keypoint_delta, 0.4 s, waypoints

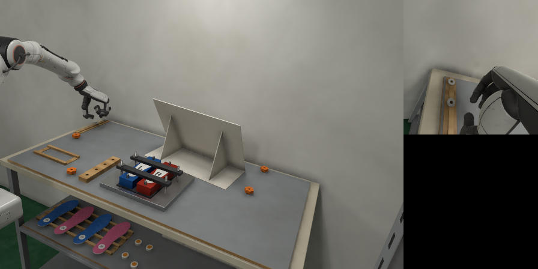R -481 617 1509, 0 100 -2, 80 1 59, 12, tips 24 43 155, 25 91 157, 9 61 105, -14 57 94, -31 56 84. Base. Camera 683, 4 39 92, 99 -11 0

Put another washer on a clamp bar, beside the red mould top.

R489530538495501501503500506t500499500i500500500m500500500l500500500 B500500500
